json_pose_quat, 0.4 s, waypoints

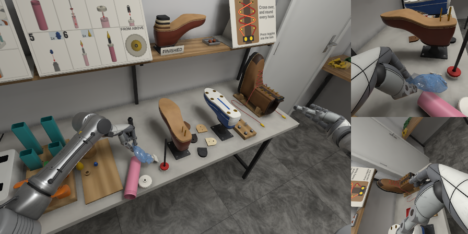R 395 -526 353, 99 4 -12, -1 -93 -37, 104, tips 9 -10 133, 25 112 135, 7 113 135, -11 113 131. L 680 19 77, -34 -23 -91, -56 83 0, 0, tips 17 -40 135, 18 -56 136, 7 -49 68, -11 -47 60. Base. Camera 176 118 713, 64 -37 -67, -44 -89 7
{"right": {"position": [0.395, -0.526, 0.353], "rotation": [0.139, -0.737, 0.127, -0.649], "gripper": 0.104, "thumb": [0.009, -0.010, 0.133], "index": [0.025, 0.112, 0.135], "middle": [0.007, 0.113, 0.135], "ring": [-0.011, 0.113, 0.131]}, "left": {"position": [0.680, 0.019, 0.077], "rotation": [0.200, 0.289, -0.934, 0.060], "gripper": 0.000, "thumb": [0.017, -0.040, 0.135], "index": [0.018, -0.056, 0.136], "middle": [0.007, -0.049, 0.068], "ring": [-0.011, -0.047, 0.060]}, "base": [0.000, 0.000, 0.000]}

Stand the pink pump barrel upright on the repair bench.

{"right": {"rotation": [0.139, -0.737, 0.126, -0.650]}, "left": {"position": [0.680, 0.015, 0.092], "rotation": [0.202, 0.296, -0.931, 0.062], "thumb": [0.018, -0.054, 0.130], "index": [0.020, -0.042, 0.131], "middle": [0.007, -0.048, 0.068], "ring": [-0.011, -0.046, 0.060]}, "base": [0.000, -0.001, 0.000]}
